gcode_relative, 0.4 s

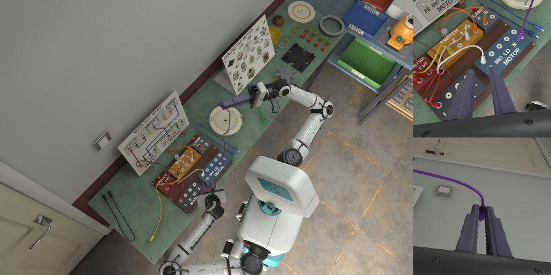R 393 -270 616, 71 70 1, -1 -1 100, 11. L 350 -39 208, 35 -53 -77, -81 -58 4, 23. Base. Camera 245 379 1825, 12 -37 -92, -91 -41 5

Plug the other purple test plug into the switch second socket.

T1 G91 G1 X1.2 Y4.1 Z-22.0 A0.0 B0.0 C0.5 S0.0
T2 G91 G1 X-41.1 Y-89.1 Z-11.5 A-1.9 B-3.8 C-8.6 S23.4
